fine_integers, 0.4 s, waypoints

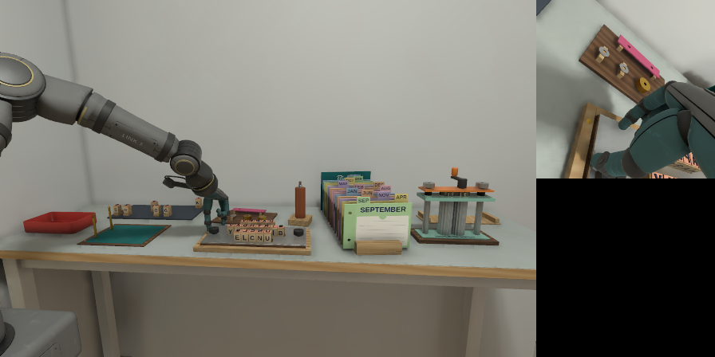R 510 -234 34, 0 0 -100, 92 -40 0, 24, tips 19 12 105, 13 61 105, 5 36 62. Base. Camera -205 -463 292, 97 13 -18, 12 -99 -2
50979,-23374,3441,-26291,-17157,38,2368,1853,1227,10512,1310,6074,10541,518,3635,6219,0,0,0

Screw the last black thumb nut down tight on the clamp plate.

50199,-25377,3434,-26326,-17168,35,1258,1459,2342,10368,1307,6061,10537,515,3652,6159,4,-2,-3
